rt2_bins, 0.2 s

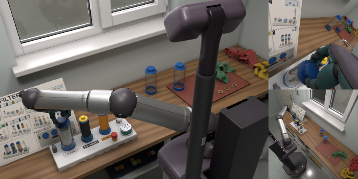R 475 452 1003, 1 1 -100, 49 -87 0, 34, tips 13 21 124, 24 69 125, 6 71 125, -10 42 56, -22 42 51. Base. Camera -507 595 1868, 70 -37 -61, -49 -87 -4

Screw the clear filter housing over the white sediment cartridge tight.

0 128 127 128 128 127 105 203 128 128 128 128 128 128 128 128 128 128 128 128 128 128 128 128 128 128
